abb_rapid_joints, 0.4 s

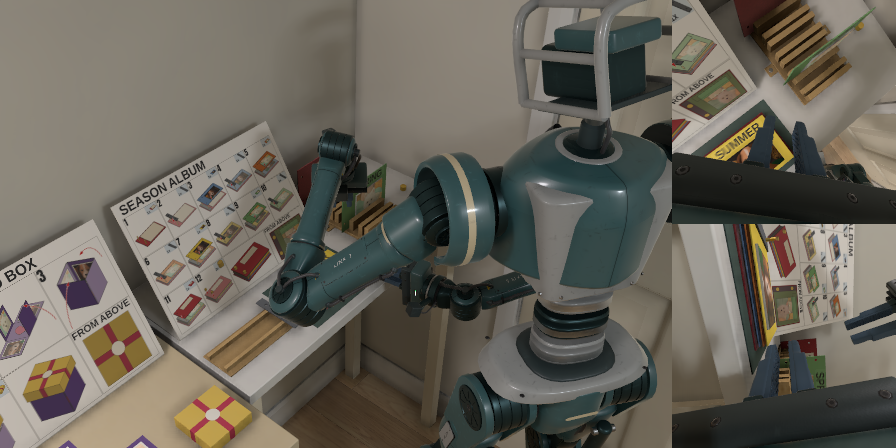R joints 24 -2 -94 78 -74 -48 6, 332 238 40, 73 68 -2, -6 10 99, 13. L joints 15 47 -5 126 -126 99 17, 426 291 164, 40 -15 -91, -27 -96 4, 22. Torso joints 474. Base. Camera -867 652 1155, 76 -20 -62, -26 -96 0
T_ROB_R: MoveAbsJ [23.7,-2.4,-94.3,78.4,-73.6,-47.7,6.2], vmax, fine, tool0;
T_ROB_R: g_MoveTo 12.7;
T_ROB_L: MoveAbsJ [14.6,46.8,-4.8,126.3,-126.3,98.8,17.1], vmax, fine, tool0;
T_ROB_L: g_MoveTo 21.8;
Set_torso [473.6];
Set_base [0.0,0.0,0.0];

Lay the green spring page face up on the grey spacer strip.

T_ROB_L: MoveAbsJ [28.9,42.7,-15.6,115.1,-121.9,97.7,1.4], vmax, fine, tool0;
